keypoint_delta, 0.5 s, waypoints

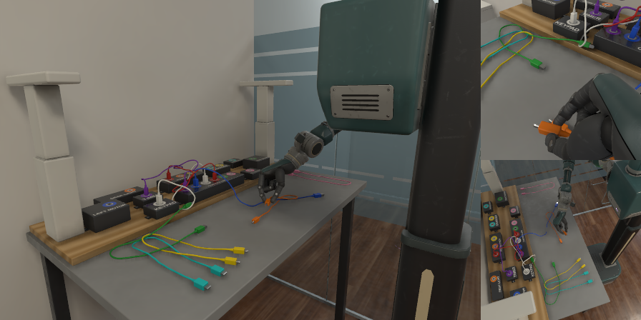R 82 324 841, -17 82 -54, -95 0 30, 3, tips 17 33 124, 16 58 125, 7 45 65, -10 42 58, -21 41 53. Base. Camera 402, 0 23 97, 100 1 0

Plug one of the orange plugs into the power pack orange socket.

R496501500496500502505500499t500503499i500496499m500500500r500500500l500500500 B602552384
